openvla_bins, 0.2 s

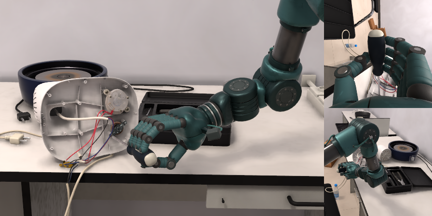R -36 89 1041, -85 44 -30, -35 -89 -31, 24, tips 0 -23 145, 35 18 146, 12 20 146, -12 18 146, -35 16 146. Camera 510, 2 -94 -33

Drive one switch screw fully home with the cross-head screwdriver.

127 127 127 139 132 104 19 128 128 128 128 128 128 128 128 128 128 128 128 128 128 128
